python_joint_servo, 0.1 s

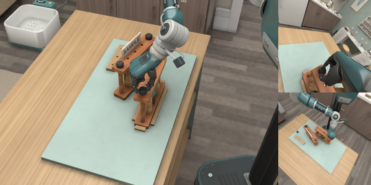R joints 95 43 -107 123 47 -70 86, 497 -55 203, 0 0 -100, 100 10 0, 13, tips 15 27 124, 15 64 126, 7 45 63, -10 43 56, -22 42 51. Torso joints 759. Base. Camera 671 771 1064, -13 -68 -72, -98 20 0
arm.servo_j([1.659, 0.744, -1.871, 2.155, 0.827, -1.229, 1.508])
arm.gripper.move(0.013)
arm.move_thumb(0.015, 0.027, 0.124)
arm.move_index(0.015, 0.064, 0.126)
arm.move_middle(0.007, 0.045, 0.063)
arm.move_ring(-0.010, 0.043, 0.056)
arm.move_little(-0.022, 0.042, 0.051)
torso.move(0.759)
base.move(0.000, 0.000, 0.000)

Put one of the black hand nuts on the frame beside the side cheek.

arm.servo_j([1.648, 0.743, -1.875, 2.152, 0.812, -1.224, 1.512])
arm.gripper.move(0.000)
arm.move_thumb(0.016, 0.037, 0.122)
arm.move_index(0.016, 0.054, 0.123)
arm.move_ring(-0.010, 0.044, 0.055)
arm.move_little(-0.021, 0.041, 0.051)
